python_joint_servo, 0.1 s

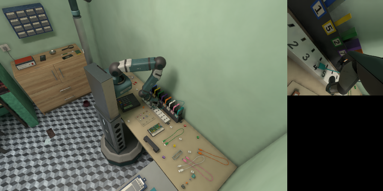R joints 43 73 134 -70 -35, 302 -238 63, -11 -37 -92, 96 -28 0, 19, tips 17 23 107, 17 71 108, 6 43 74. Torso joints 806. Base. Camera -452 -838 1249, 48 49 -73, 73 -69 1
arm.servo_j([0.757, 1.272, 2.340, -1.216, -0.609])
arm.gripper.move(0.019)
arm.move_thumb(0.017, 0.023, 0.107)
arm.move_index(0.017, 0.071, 0.108)
arm.move_middle(0.006, 0.043, 0.074)
torso.move(0.806)
base.move(0.000, 0.000, 0.000)

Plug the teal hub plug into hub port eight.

arm.servo_j([0.711, 1.317, 2.318, -1.207, -0.518])
